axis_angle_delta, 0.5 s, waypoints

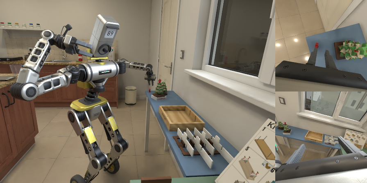R 230 -214 1236, 69 66 -29, 71 -56 42, 110. L 96 651 876, -11 45 -89, 98 22 -1, 26. Base. Camera 957 -771 1276, -56 78 -28, 80 59 3

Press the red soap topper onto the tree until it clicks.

right position: 0.0 0.0 0.0
left position: -2.1 0.7 -3.0; rotation: 0.86 0.16 0.49 3.4
base: 0.0 0.0 0.0
